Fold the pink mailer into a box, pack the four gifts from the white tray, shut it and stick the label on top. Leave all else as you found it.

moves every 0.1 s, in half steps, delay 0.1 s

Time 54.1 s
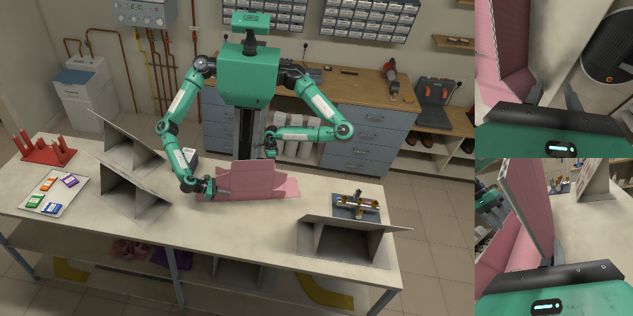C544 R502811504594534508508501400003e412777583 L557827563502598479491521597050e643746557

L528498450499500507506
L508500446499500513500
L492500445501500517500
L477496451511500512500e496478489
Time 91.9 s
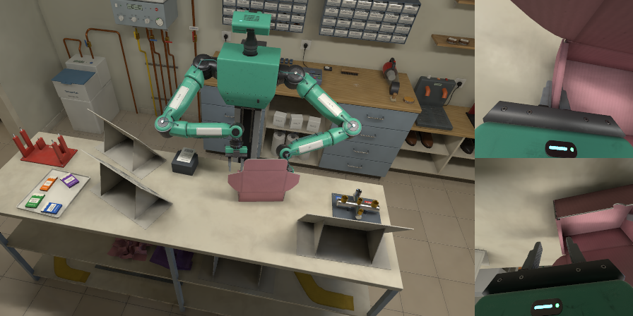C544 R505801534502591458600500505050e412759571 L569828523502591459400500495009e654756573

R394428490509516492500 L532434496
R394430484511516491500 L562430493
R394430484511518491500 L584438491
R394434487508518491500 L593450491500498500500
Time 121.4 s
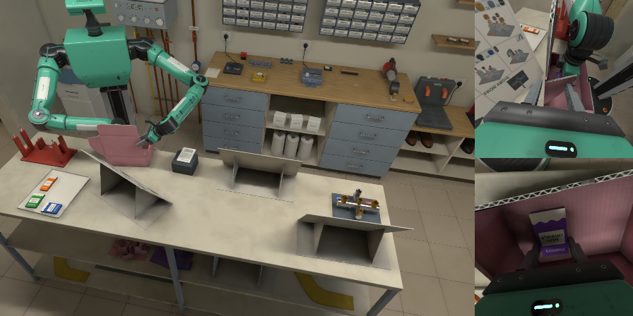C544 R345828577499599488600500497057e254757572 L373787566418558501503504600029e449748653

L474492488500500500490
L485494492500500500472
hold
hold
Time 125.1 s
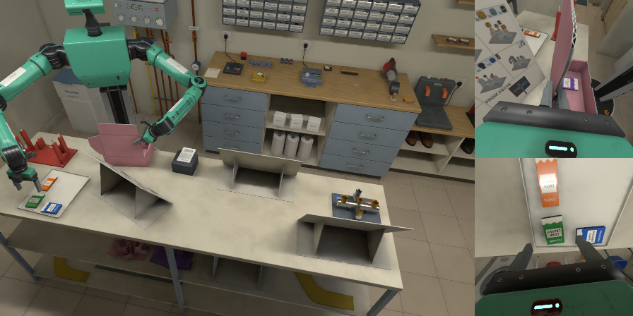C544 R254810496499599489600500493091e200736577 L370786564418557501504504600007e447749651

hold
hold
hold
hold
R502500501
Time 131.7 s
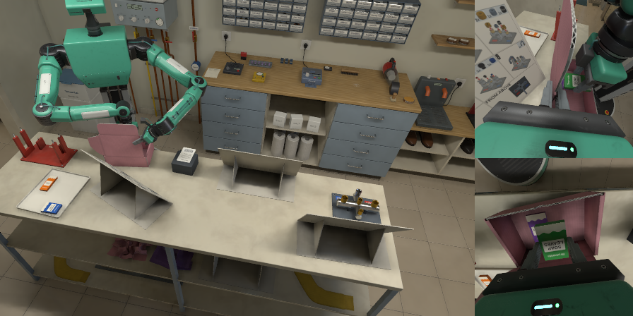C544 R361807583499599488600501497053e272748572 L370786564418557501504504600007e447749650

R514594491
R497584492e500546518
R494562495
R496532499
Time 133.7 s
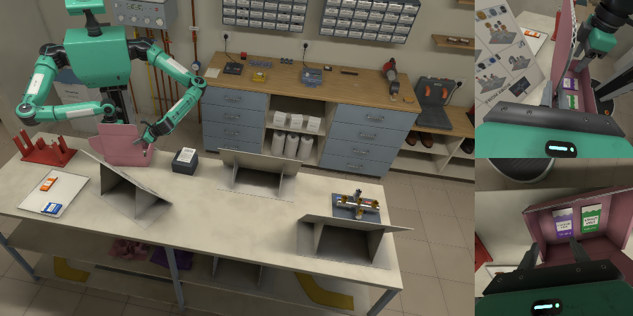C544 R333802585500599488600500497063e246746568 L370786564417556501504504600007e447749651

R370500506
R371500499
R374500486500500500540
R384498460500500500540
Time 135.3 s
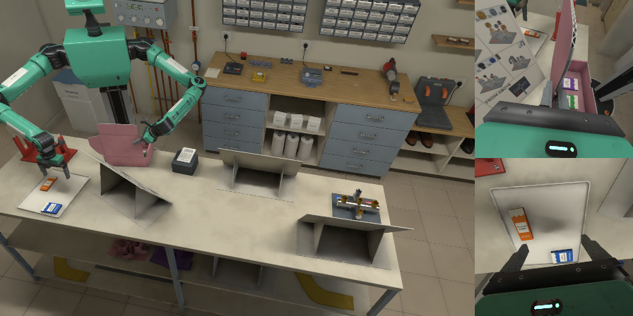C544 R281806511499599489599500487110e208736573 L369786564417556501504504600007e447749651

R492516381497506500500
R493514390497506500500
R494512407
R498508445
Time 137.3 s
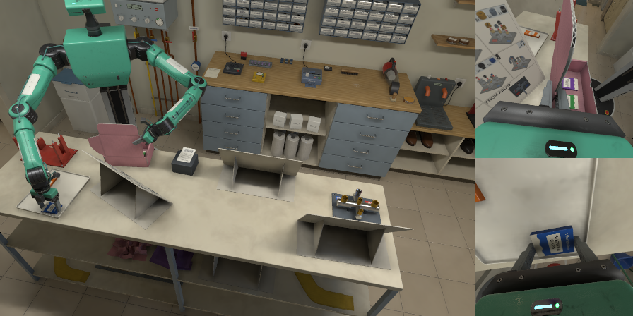C544 R280828483498599488599500483078e238747568 L369786564417556501504504600007e447749651

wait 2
R497496503500500500492
R497486503
R499474502
R500454503
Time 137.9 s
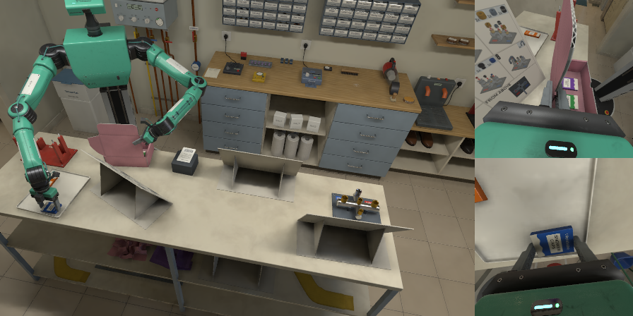C544 R280826483498599488599500483077e237746568 L369786564417556501504504600007e447749651

R500442503
R500458503
R500484503
R500498503
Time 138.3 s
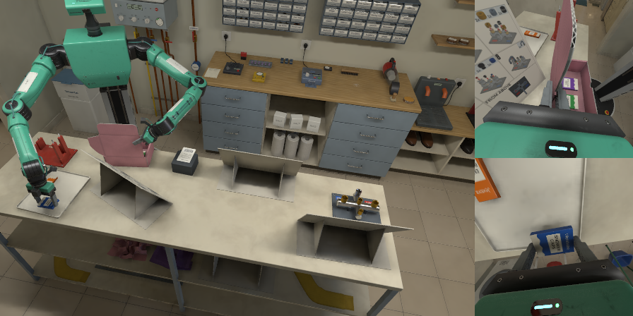C544 R280818483498599488599500483077e233742567 L369786564417556501504504600007e447749651

hold
R499492504
R501464517500498500500
R502438537500496500500
R504442578500494500500
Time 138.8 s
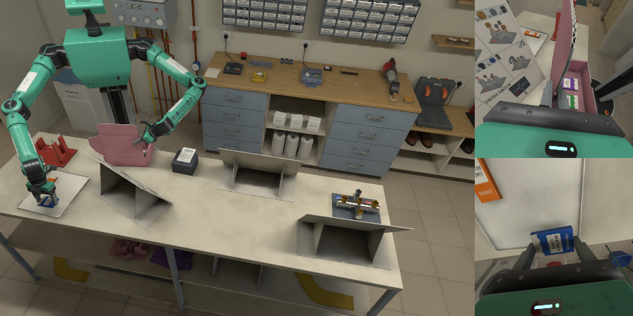C544 R280813485498599488599500484077e226738568 L369786564417556501504504600007e447749651

R506466614500494500500
R506482633
R508486634501496498500
R512486635503494500500
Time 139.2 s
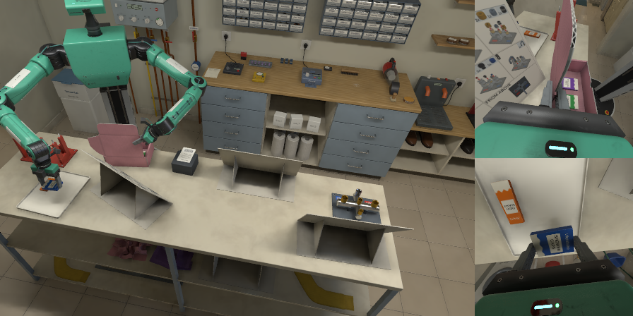C544 R281806509498599487599500487077e206736573 L369786564417556501504504600007e447749651

R515486635503494500500
R518488635503496500500
R519490633503496500500
R523490635502494501500
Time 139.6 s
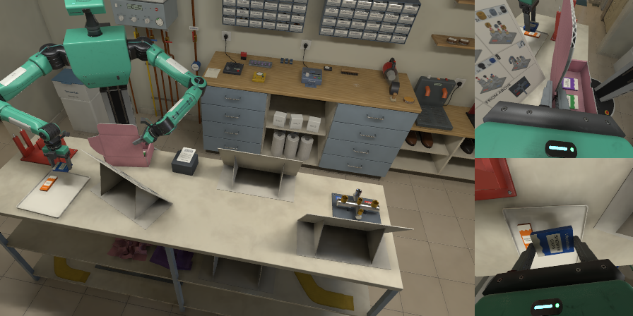C544 R284803538499599487600500491077e197735578 L369786564417556501504504600007e447749651

R526492634500494500500e493502505
R526496634501496498500e502506501
R530498630503496500500
R551502618503496500500
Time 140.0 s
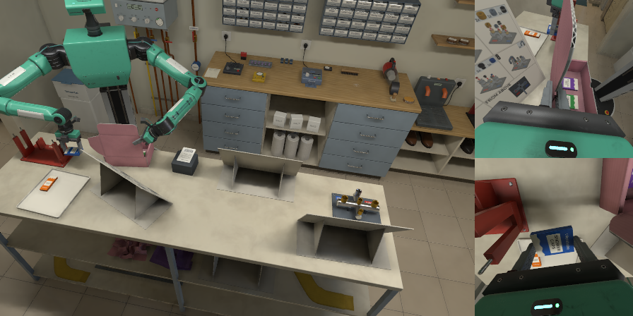C544 R288801563500599487600500495077e195736579 L369786564417556501504504600007e447749651

R580504597
R608504565500498500500
R626504535
R633502512
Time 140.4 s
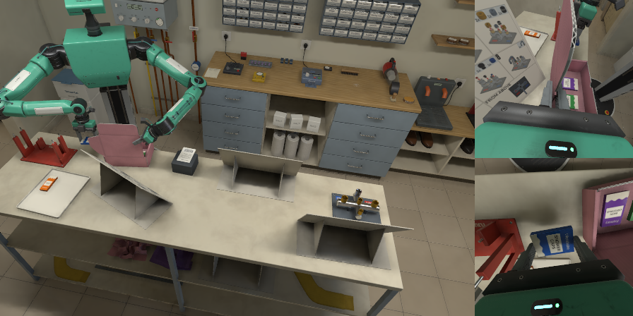C544 R306802584499599487600500497077e220744571 L369786564417556501504504600007e447749651

R632500498501500498500
R630498491
R630500488
R627516486
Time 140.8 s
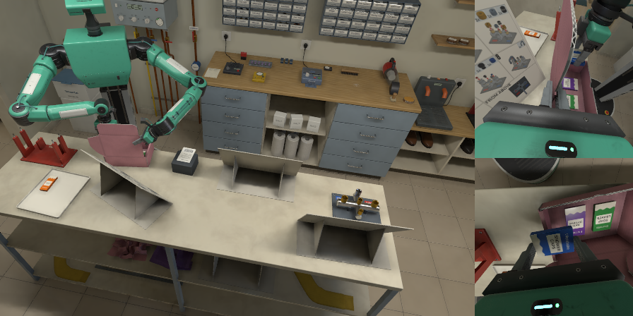C544 R331803585499599488600501497077e241746568 L369786564417556501504504600007e447749650

R613538487
R571568488
R529588491
R504584493
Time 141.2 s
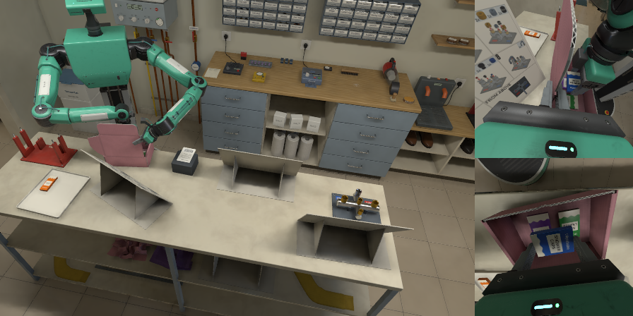C544 R355813582499599488600501497077e265752572 L369786564417556501504504600007e447749650

R497564495
R494534498
R496510499500500500510
hold
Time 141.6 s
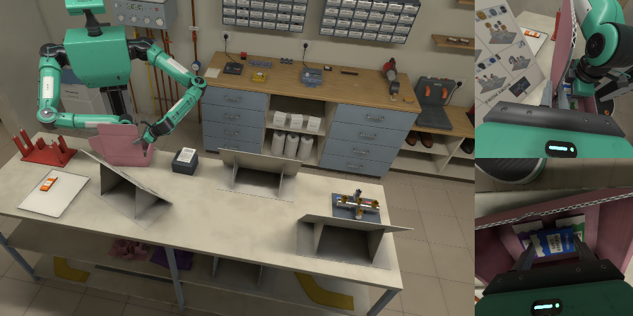C544 R356825582500599488600500497079e265755573 L369786564417556501504504600007e447749651

R497500500
hold
R497494500
R499468502
R500442503
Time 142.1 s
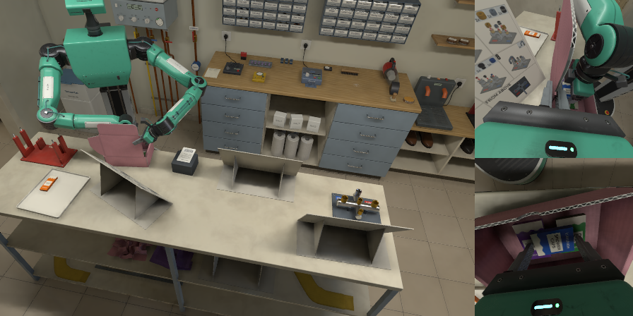C544 R356824582500599488600500497087e265755573 L369786564417556501504504600007e447749651

R499428504
R490428505
R454432510
R415442516e421482484
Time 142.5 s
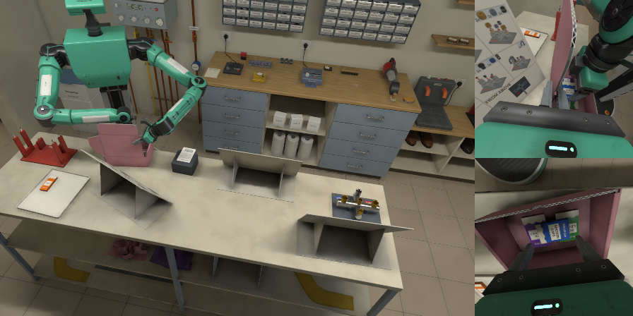C544 R355811582500599488600500497087e264749571 L369786564417556501504504600007e447749651

R386464515500500500500
R376486514
R372498513
R372500510
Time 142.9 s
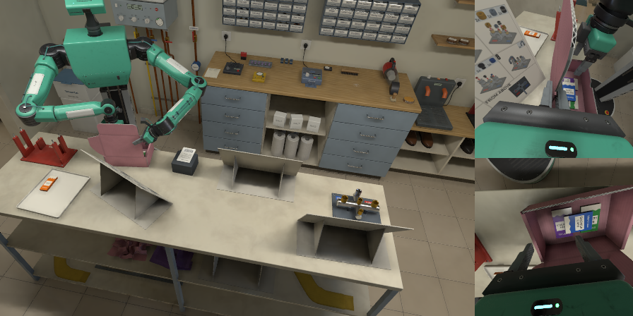C544 R334802585500599488600499497087e243745568 L369786564417556501504504600007e447749651

R371500504
R372500494502500501489
R376498474
R388496452
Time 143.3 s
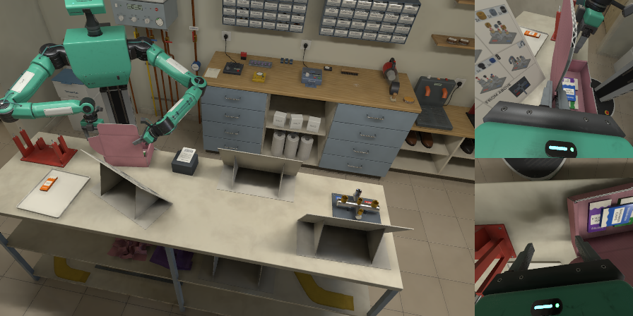C544 R303802584500599488600499497076e208741574 L369786564417556501504504600007e447749651

R414496422499504502500
R439498399499506502500
R447504387502506501500
R443510389500506500500
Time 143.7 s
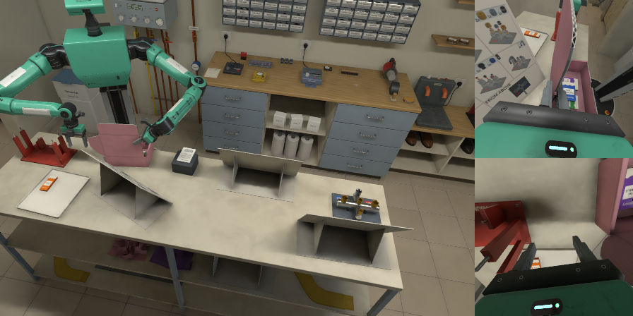C544 R287802565500599488600500495076e194736580 L369786564417556501504504600007e447749651

R432516398499506502500
R424520404499506502500
R421522405500506500500
R421520407500506500500
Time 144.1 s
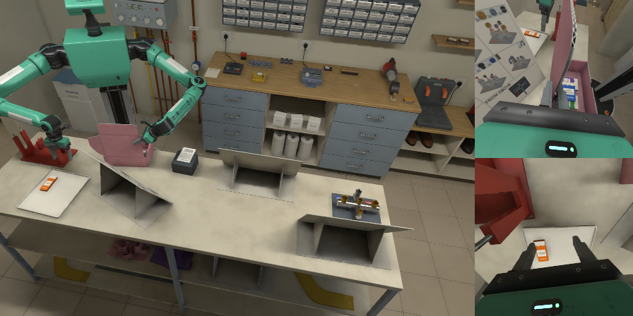C544 R275805545499599488600500491076e189735583 L369786564417556501504504600007e447749651

R428518416
R440516429497504500500
R463510457
hold
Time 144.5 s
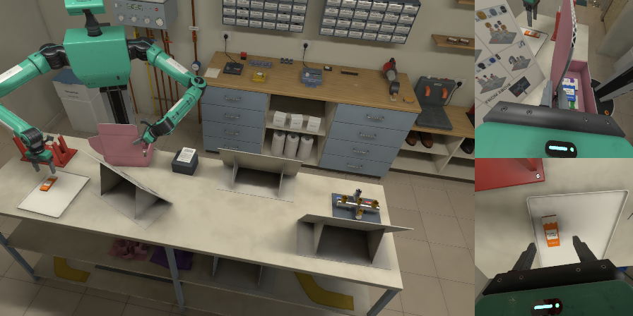C544 R259810525499599488599500487076e186735585 L369786564417556501504504600007e447749651

hold
hold
hold
hold
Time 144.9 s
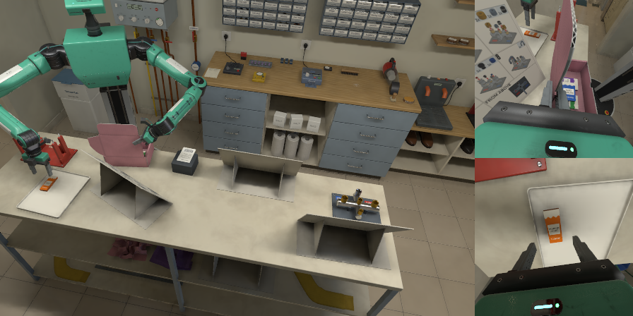C544 R259810524499599488599500487076e186735585 L369786564417556501504504600007e447749651

R502530494500504500481
R503560487500506500500
R504568490500504500500
R501558496500502500500
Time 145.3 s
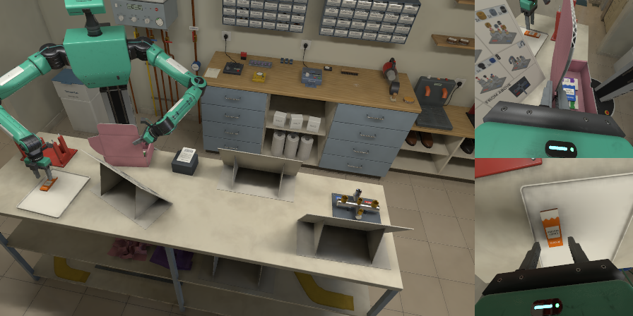C544 R259818522498599488599500484057e188738584 L369786564417556501504504600007e447749651

R500548500e517516493
R500536500
R500518500
hold
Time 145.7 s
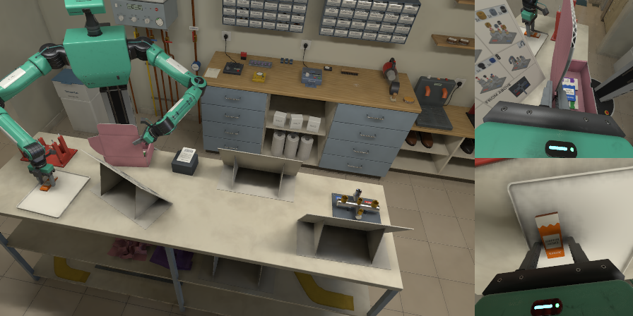C544 R259828522498599488599500483057e191741583 L369786564417556501504504600007e447749651

hold
R500498503500500500474
hold
hold
hold
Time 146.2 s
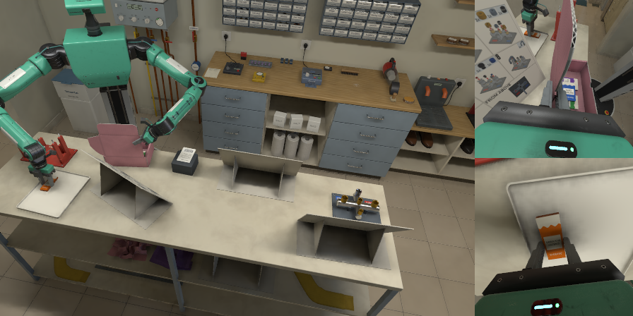C544 R259828522498599488599500483039e191742583 L369786564417556501504504600007e447749651

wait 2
R500496500500500500490
R500486500
R500472500
R500454503
R500442503
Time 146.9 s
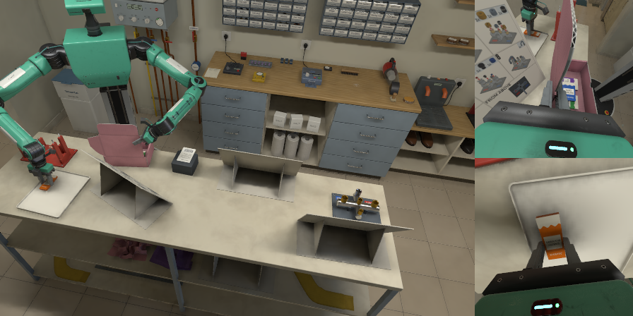C544 R259824522498599488599500483039e190740584 L369786564417556501504504600007e447749651

R500460503
R500484500
hold
hold
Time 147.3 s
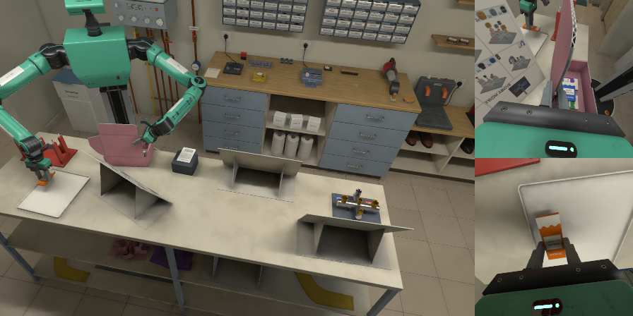C544 R259817522498599488599500483039e189738584 L369786564417556501504504600007e447749651

R515462510500498500500
R533426523500496500500
R551422548499494502500
R563444577500494500500
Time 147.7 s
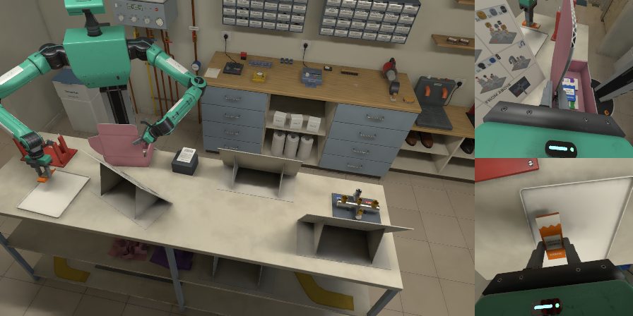C544 R264808525498599488599500485039e188734583 L369786564417556501504504600007e447749651

R570468596500494500500
R571486607500494500500
R570496612501492498500e524504484
R569498613501492498500e530506481
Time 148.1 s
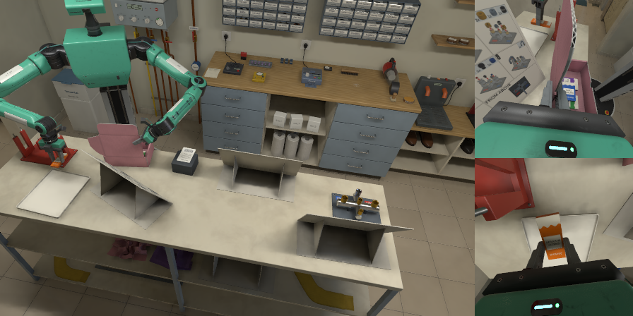C544 R278802547499599487600500490039e191734581 L369786564417556501504504600007e447749651

R557498617503494500500e530516484
R549500620502494501500e533522484
R559502612500494500500e551526475
R577504594501494498500e580530466
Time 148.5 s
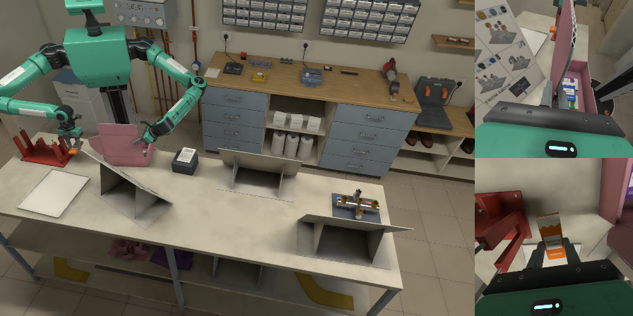C544 R289801572499599487600500495039e199738577 L369786564417556501504504600007e447749651

R603504561e609530457
R621504529
R629502507
R630500497
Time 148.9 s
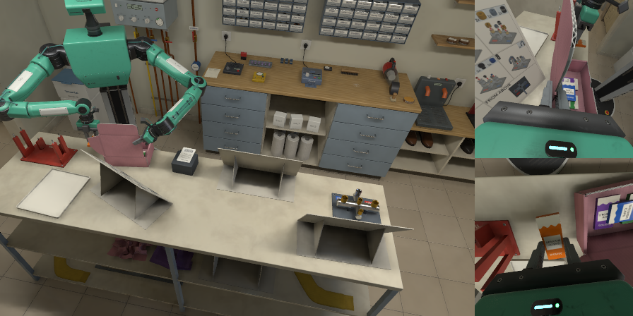C544 R312802583499599488600500497039e225744569 L369786564417556501504504600007e447749650

R628498493
R627500489
R625508484
R617522485
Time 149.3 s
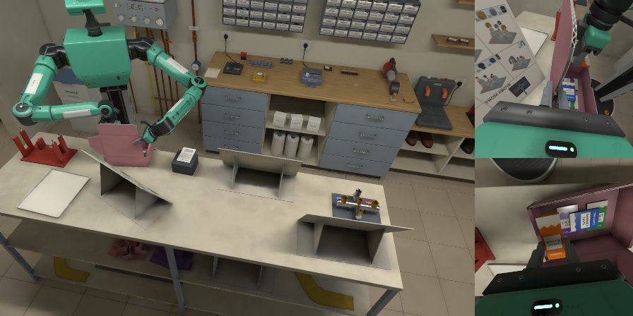C544 R337803583499599489600501497039e246745568 L369786564417556501504504600007e447749650

R581552486
R540576487
R511578491
R500560494
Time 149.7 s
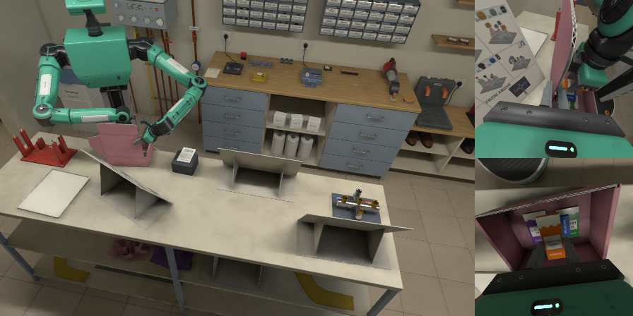C544 R356815580499599488600501497039e264751572 L369786564417556501504504600007e447749650

R494534498
R496510499500500500510
hold
hold
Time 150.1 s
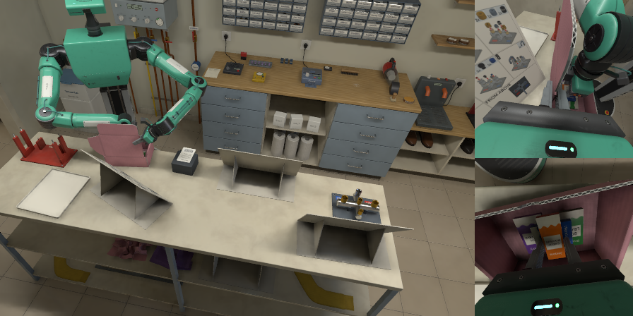C544 R356822580499599488600500497049e264753572 L369786564417556501504504600007e447749651

hold
R497494500
R499474502
R499454504
R499444504
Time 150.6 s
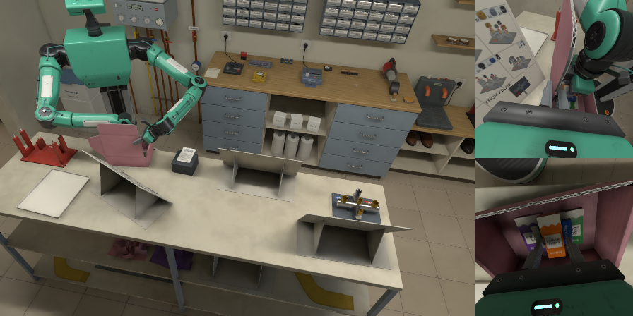C544 R355819580499599488600500497049e264752572 L369786564417556501504504600007e447749651

R492442503
R462440510e465480488
R427440516
R401458519
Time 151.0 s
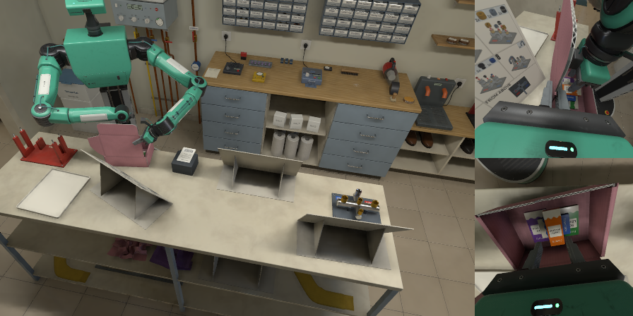C544 R350805581500599488600500497049e257746568 L369786564417556501504504600007e447749650

R392476517
R388486516500500500500
R386488518
R386488518
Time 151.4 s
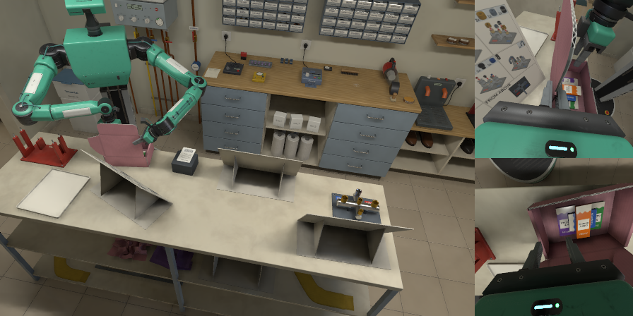C544 R331800584500599488600500498049e240744567 L369786564417556501504504600007e447749651

R392486514503504500460
R414486504511520488460
R443488493521538476460
R468488482529552467500
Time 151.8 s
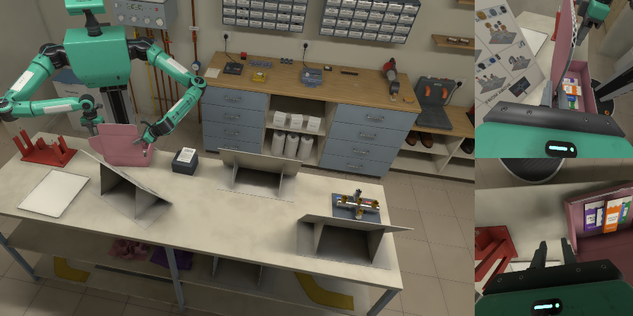C544 R308797586506600493599493488008e210742573 L369786564417556501504504600007e447749651

R483486477533558462500
R491484474536562459500
R492482472534562458500
R494480471534562458500
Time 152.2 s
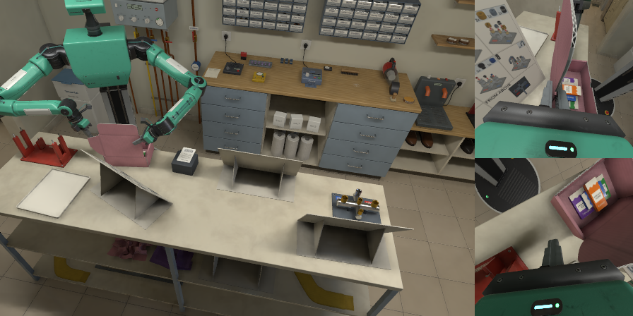C544 R305794581529595508583479449000e195744581 L369786564417556501504504600007e447749651

R492480469534564458500
R494480468534564458500
R492478467534562458500
R492480464534562458500
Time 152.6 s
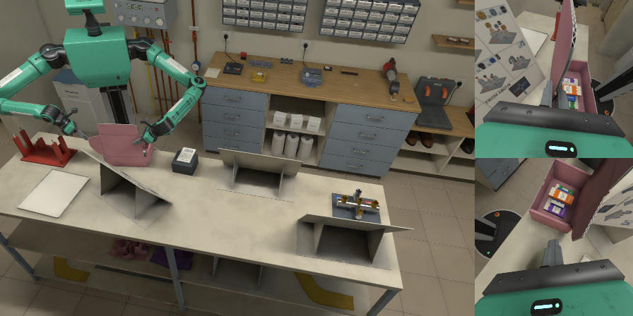C544 R304789573564576509536480409000e177747597 L369786564417556501504504600007e447749651

R494484458531558458500
R500496439521540473500e491508513
R510506421509520487500e520514483
R545510439
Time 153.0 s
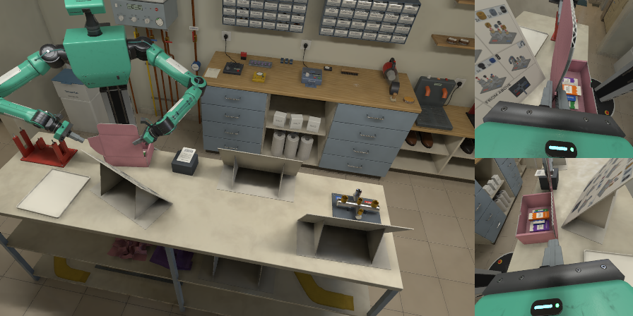C544 R303787561581558496498496400000e174749601 L369786564417556501504505600007e447749651

R569512475
R553506515
R520502541
R503500545
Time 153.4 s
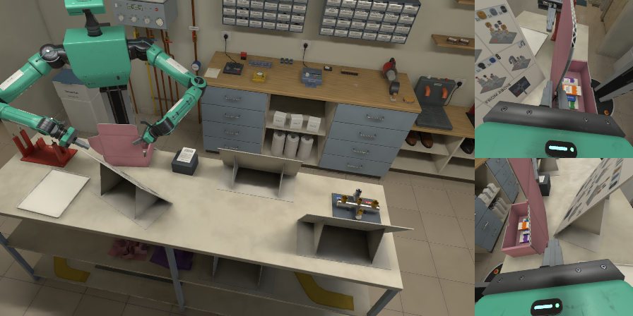C544 R314789558582557496497496400000e181753596 L369786564417556501504504600007e447749650

R507500538500500500526
R523498528
R540496521500500500540
R555492516500500500530
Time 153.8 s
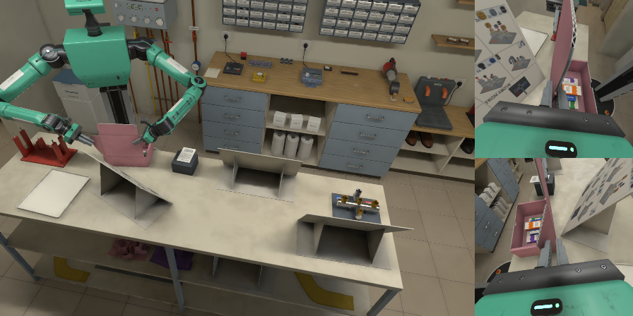C544 R315790565582557495497496400021e182754596 L369786564417556501504504600007e447749651

R562488511500500500519
R561486503
R555488498500500497489e550512470
R546490493
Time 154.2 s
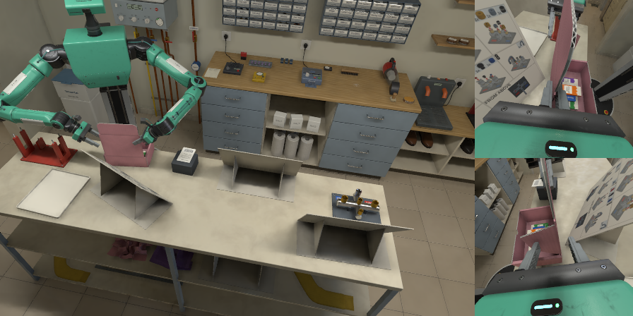C544 R327788567582558495497496400059e191759591 L369786564417556502504504600007e447749650

R537490488500500500470
R529490485
R520490486500502500472
R511494491
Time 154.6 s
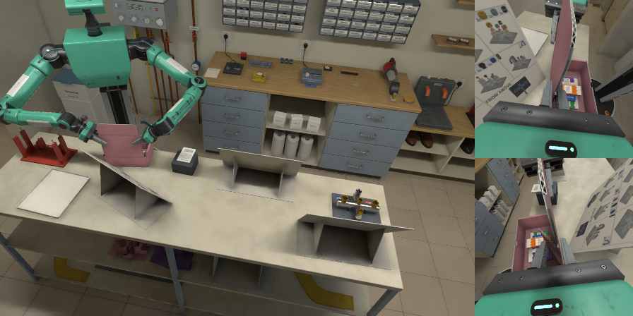C544 R336786565582558496498497400018e200760585 L369786564417556500503504600007e447749651

hold
hold
R503496497498504499500
hold
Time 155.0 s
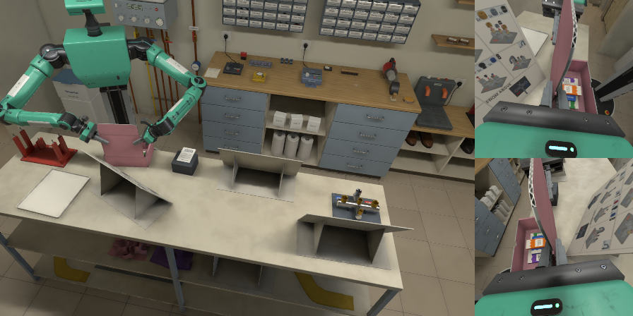C544 R337786564582558498499497400008e201759585 L370786563417556501504504600007e447749651

hold
hold
R501498496498506499516
hold
R500500500
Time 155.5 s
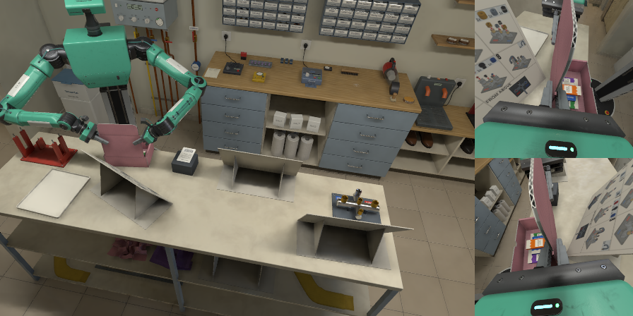C544 R337785564582558497499497400023e201759585 L370786564418557500503504600007e447749651

hold
R476484503
R439456505
R420432518 L498510509497500497500
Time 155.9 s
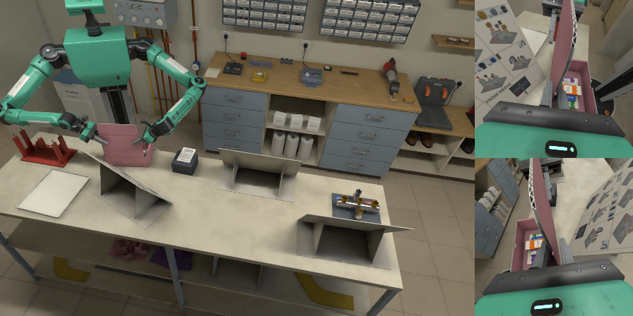C544 R335784564582558496497497400024e199759586 L370786564417556500503504600007e447749651

R430418537 L498512517487500499500
R461422554496502510500 L499514528474500499500e520506541
R496440565493504529500 L501518538459500499500e528510562
R523460571490508547500 L503524545448500499500e530518582
